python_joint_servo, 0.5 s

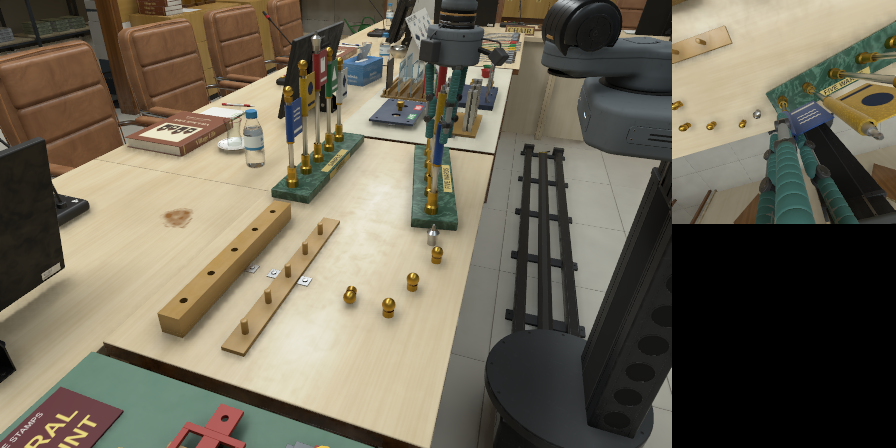R joints -26 4 7 141 -7 35 -15, 415 157 208, 2 3 -100, 44 -90 -2, 30. Torso joints 807. Base. Camera 294 1075 535, 30 -80 -52, -94 -35 0
arm.servo_j([-0.447, 0.073, 0.131, 2.463, -0.118, 0.607, -0.265])
arm.gripper.move(0.030)
torso.move(0.807)
base.move(0.000, 0.000, 0.000)

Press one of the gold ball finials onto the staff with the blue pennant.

arm.servo_j([-0.442, 0.060, 0.043, 2.409, -0.171, 0.773, -0.289])
arm.gripper.move(0.040)
